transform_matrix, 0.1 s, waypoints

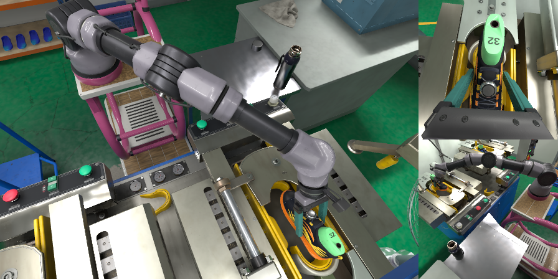R 1044 335 162, 57 0 -82, -1 -100 0, 69. Camera 995 -2 835, -42 24 -88, 41 91 5
matrix: 0.822 -0.005 0.569 1.044 -0.003 -1.000 -0.005 0.335 0.569 0.002 -0.822 0.162; gripper: 0.069

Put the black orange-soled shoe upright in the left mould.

matrix: 0.821 -0.006 0.570 1.044 -0.004 -1.000 -0.005 0.334 0.570 0.002 -0.822 0.132; gripper: 0.059
